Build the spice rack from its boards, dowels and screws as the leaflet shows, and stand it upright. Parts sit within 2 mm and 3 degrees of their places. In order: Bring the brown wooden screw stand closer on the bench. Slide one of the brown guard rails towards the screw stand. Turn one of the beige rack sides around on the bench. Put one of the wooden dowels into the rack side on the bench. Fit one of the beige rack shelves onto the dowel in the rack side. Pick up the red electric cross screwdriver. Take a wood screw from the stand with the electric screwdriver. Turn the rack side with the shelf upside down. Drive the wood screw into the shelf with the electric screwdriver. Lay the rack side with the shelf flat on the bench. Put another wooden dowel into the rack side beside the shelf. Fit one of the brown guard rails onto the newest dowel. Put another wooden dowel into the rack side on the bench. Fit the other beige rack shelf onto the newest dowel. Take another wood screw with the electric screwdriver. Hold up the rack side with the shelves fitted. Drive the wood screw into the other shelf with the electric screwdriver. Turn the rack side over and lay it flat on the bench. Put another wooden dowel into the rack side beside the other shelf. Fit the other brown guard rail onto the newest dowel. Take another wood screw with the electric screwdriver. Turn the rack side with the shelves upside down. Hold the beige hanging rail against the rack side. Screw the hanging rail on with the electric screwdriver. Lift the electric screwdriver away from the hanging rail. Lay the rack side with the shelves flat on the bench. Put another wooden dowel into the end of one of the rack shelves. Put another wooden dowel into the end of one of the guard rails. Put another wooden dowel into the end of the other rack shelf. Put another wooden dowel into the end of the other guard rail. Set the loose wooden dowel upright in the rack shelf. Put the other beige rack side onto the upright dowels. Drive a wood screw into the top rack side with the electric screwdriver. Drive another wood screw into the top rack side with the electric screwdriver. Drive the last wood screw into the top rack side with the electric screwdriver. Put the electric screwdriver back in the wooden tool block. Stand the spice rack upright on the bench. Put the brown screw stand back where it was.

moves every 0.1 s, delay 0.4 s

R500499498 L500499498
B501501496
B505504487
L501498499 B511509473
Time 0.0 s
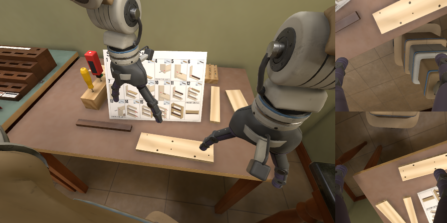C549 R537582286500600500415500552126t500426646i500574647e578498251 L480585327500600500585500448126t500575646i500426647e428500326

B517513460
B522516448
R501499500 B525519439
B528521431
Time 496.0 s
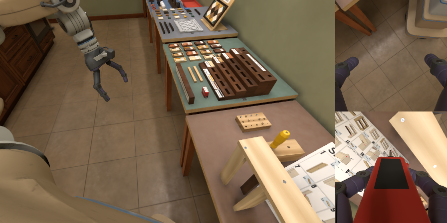C549 R598586264500600499415500552035t500473645i500524646e623509216 L455602368534593485459500409099t500559646i500443647e407532332

B485498441
B483497434
B481497428
B480497424
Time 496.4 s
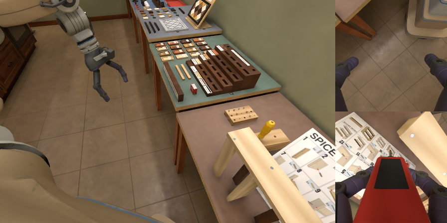C549 R598586264500600500415500552035t500473645i500524646e623509214 L455601368534593485459500409099t500559646i500443647e409532333

B479497421
B478497418
B479497419
B479497420
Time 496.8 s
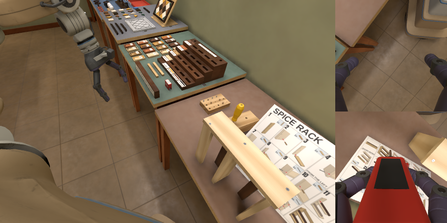C549 R598586264500600500415500552035t500473645i500524646e622509213 L455601368534593485459500409099t500559646i500443647e409532333

B479497420
B480497425
B482497431
B484497437
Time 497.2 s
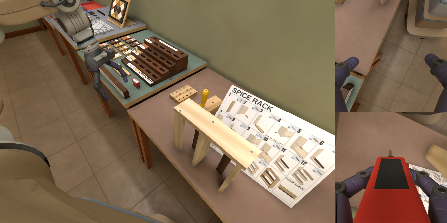C549 R598586264500600500415500552035t500473645i500524646e622509213 L455601369534593485459500409099t500559646i500443647e410532333

B486497444
B487498452
B489498460
B492499470
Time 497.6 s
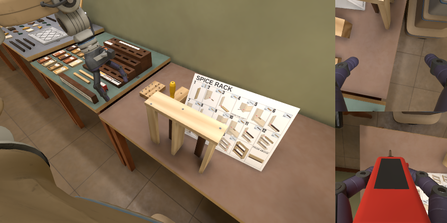C549 R598586264500600500415500552035t500473645i500524646e622509214 L455601369534593485459500409099t500559646i500443647e409532333

B495499480
B497500489
hold
hold
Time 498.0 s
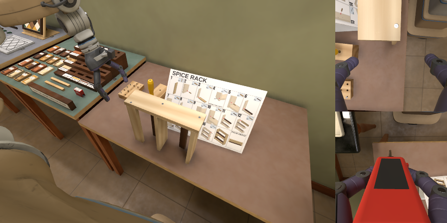C549 R598586264500600500415500552035t500473645i500524646e623509217 L455601369534593485459500409099t500559646i500443647e408532332

hold
hold
hold
L507497501500501500500
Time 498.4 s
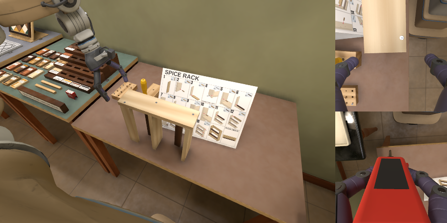C549 R598586264500600500415500552035t500473645i500524646e623509218 L455602369534593485459500409099t500559646i500443647e407532332

L512496504e514492506
L509497502
hold
L500498498
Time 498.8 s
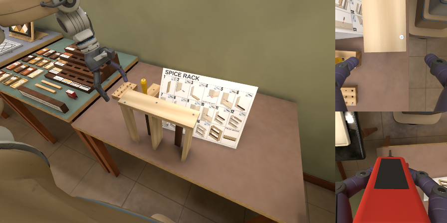C549 R598586264500600500415500552035t500473645i500524646e623509218 L455601369534593485459500409099t500559646i500443647e408531332

hold
L501500498
L504507497
L506514496e500503501
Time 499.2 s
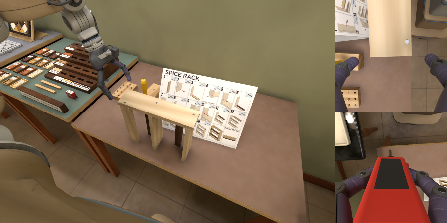C549 R598586264500600500415500552035t500473645i500524646e623509218 L458601370534593484458500409099t500559646i500443647e410529333

L507518495e500503501
L507518495e501506502
L506516495
L505513496501501499500
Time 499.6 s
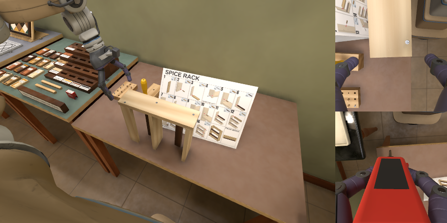C549 R598586264500600500415500552035t500473645i500524646e623509218 L459603370534593484458500409099t500559646i500443647e410530333

hold
L501501498
hold
hold
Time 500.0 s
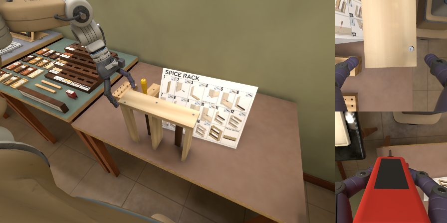C549 R598586264500600500415500552035t500473645i500524646e623509218 L462611368534593484458500409099t500559646i500443647e410533334

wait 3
L500497499
hold
L500498498
hold
hold
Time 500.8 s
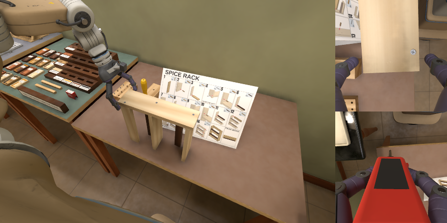C549 R598586264500600500415500552035t500473645i500524646e623509218 L462613368534593485457501409099t500559646i500443647e410534333

Lt500494500i500505500
hold
Li500505500
Li500505500
Lt500499500i500505500
Lt500504500i500505500
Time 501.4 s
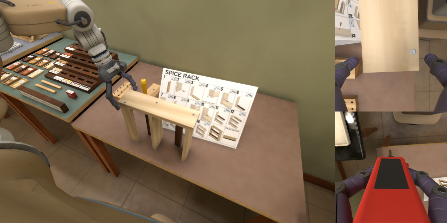C549 R598586264500600500415500552035t500473645i500524646e623509218 L462612368534593485457501409095t500556646i500444646e410534333

Li500505500
Li500505500
Li500505500
Lt500492500i500507500
